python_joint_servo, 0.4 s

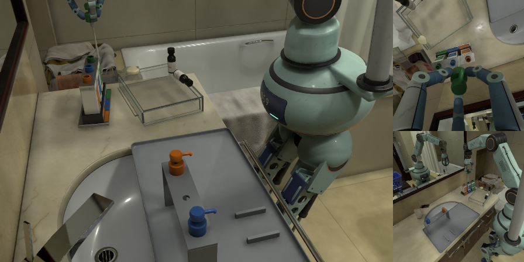R joints 21 30 72 3 73 -56, 533 -199 1093, -1 1 -100, 83 56 0, 26, tips 0 -20 146, 19 11 146, -18 10 146. Torso joints 289. Base. Camera 604 863 1413, -27 -78 -57, -94 33 -1
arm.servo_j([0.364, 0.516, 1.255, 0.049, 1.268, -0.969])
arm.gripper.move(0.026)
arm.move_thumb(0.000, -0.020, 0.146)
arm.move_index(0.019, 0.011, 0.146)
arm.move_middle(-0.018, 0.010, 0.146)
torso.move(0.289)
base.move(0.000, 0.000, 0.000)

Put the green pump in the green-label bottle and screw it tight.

arm.servo_j([0.500, 0.694, 0.999, 0.060, 1.349, -1.064])
arm.gripper.move(0.011)
arm.move_thumb(0.000, -0.008, 0.141)
arm.move_index(0.004, 0.001, 0.138)
arm.move_middle(-0.002, 0.002, 0.138)
